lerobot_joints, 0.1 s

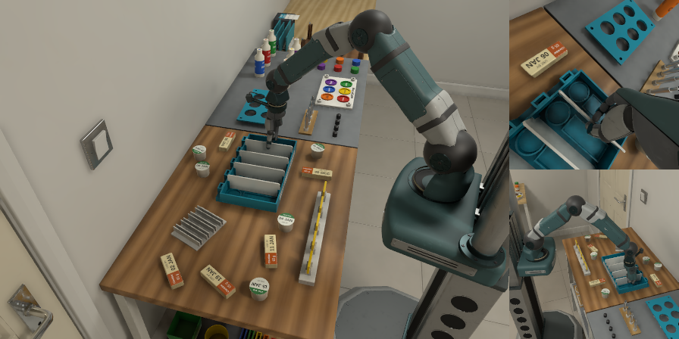R joints 14 43 92 44 61, 588 -93 53, -15 58 -80, 21 -77 -60, 0, tips 18 48 121, 18 61 109, 6 44 74. Torso joints 667. Base. Camera 107 856 866, 37 -66 -65, -87 -49 -1
{"j1.pos": 13.9, "j2.pos": 43.1, "j3.pos": 92.1, "j4.pos": 44.4, "j5.pos": 61.5, "grip.pos": 0, "thumb_x.pos": 17.9, "thumb_y.pos": 48.4, "thumb_z.pos": 120.8, "index_x.pos": 18.2, "index_y.pos": 60.9, "index_z.pos": 108.6, "middle_x.pos": 6.4, "middle_y.pos": 43.6, "middle_z.pos": 74.5, "t1.pos": 666.6, "forward.pos": 0.0, "left.pos": 0.0, "turn_left.pos": 0.0}

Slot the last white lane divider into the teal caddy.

{"j1.pos": 13.9, "j2.pos": 43.1, "j3.pos": 92.1, "j4.pos": 44.4, "j5.pos": 61.5, "grip.pos": 13, "thumb_x.pos": 23.9, "thumb_y.pos": 17.4, "thumb_z.pos": 127.8, "index_x.pos": 18.2, "index_y.pos": 59.9, "index_z.pos": 108.6, "middle_x.pos": 6.0, "middle_y.pos": 43.7, "middle_z.pos": 74.1, "t1.pos": 666.5, "forward.pos": -0.1, "left.pos": 0.0, "turn_left.pos": 0.0}
